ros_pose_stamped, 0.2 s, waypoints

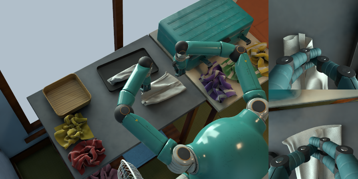R 563 -128 866, -3 -4 -100, -100 2 3, 0, tips 0 -1 143, 12 1 145, -12 1 146. L 576 103 869, -2 1 -100, 100 -2 -2, 0, tips 0 3 145, 12 5 143, -12 -4 147. Base. Camera -213 702 2466, 43 -29 -85, -53 -85 2
right_pose: {position: {x: 0.5627, y: -0.1276, z: 0.8662}, orientation: {x: 0.701, y: -0.713, z: 0.003, w: 0.023}}
right_gripper: {position: 0.0000}
right_thumb: {thumb_x: 0.0000, thumb_y: -0.0012, thumb_z: 0.1429}
right_index: {index_x: 0.0115, index_y: 0.0010, index_z: 0.1455}
right_middle: {middle_x: -0.0115, middle_y: 0.0011, middle_z: 0.1456}
left_pose: {position: {x: 0.5761, y: 0.1034, z: 0.8690}, orientation: {x: -0.715, y: -0.699, z: 0.003, w: 0.012}}
left_gripper: {position: 0.0000}
left_thumb: {thumb_x: 0.0000, thumb_y: 0.0027, thumb_z: 0.1446}
left_index: {index_x: 0.0115, index_y: 0.0049, index_z: 0.1430}
left_middle: {middle_x: -0.0115, middle_y: -0.0041, middle_z: 0.1470}
base: {forward: 0.0000, left: 0.0000, turn_left: 0.000}

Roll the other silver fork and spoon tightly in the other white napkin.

right_pose: {position: {x: 0.5403, y: -0.1272, z: 0.8720}, orientation: {x: 0.701, y: -0.713, z: 0.001, w: 0.024}}
right_thumb: {thumb_x: 0.0000, thumb_y: -0.0056, thumb_z: 0.1440}
right_index: {index_x: 0.0115, index_y: 0.0049, index_z: 0.1470}
right_middle: {middle_x: -0.0115, middle_y: 0.0050, middle_z: 0.1471}
left_pose: {position: {x: 0.5536, y: 0.1046, z: 0.8747}, orientation: {x: -0.715, y: -0.699, z: 0.006, w: 0.014}}
left_thumb: {thumb_x: 0.0000, thumb_y: -0.0206, thumb_z: 0.1294}
left_index: {index_x: 0.0115, index_y: 0.0168, index_z: 0.1357}
left_middle: {middle_x: -0.0115, middle_y: 0.0187, middle_z: 0.1348}
base: {forward: -0.0001, left: 0.0000, turn_left: 0.000}
